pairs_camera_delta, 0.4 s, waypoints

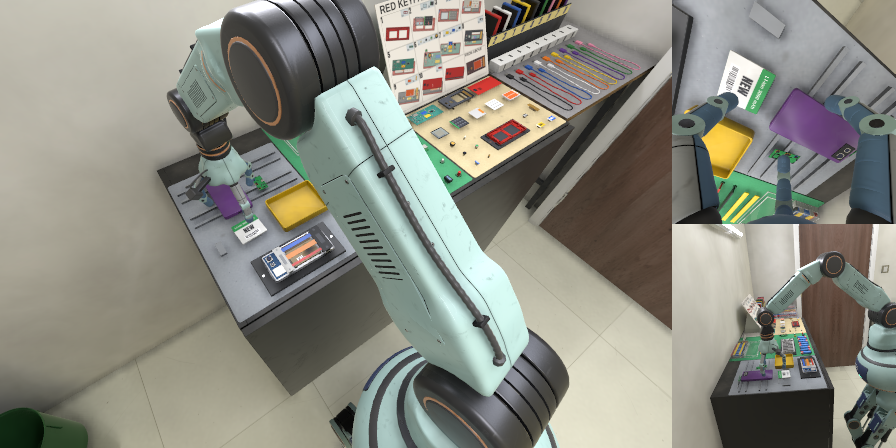R -233 -58 760, -1 57 82, -60 -66 45, 106, tips 0 -65 147, 51 30 147, -52 29 147. Camera 643, 0 -57 -82

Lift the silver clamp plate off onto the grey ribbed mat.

position x=+21 y=+19 z=-14 rotation rx=+0.5 ry=-1.3 rz=-1.8 grip=-31 thumb thumb_x=+0 thumb_y=+13 thumb_z=+0 index index_x=-16 index_y=-9 index_z=-4 middle middle_x=+16 middle_y=-9 middle_z=-3
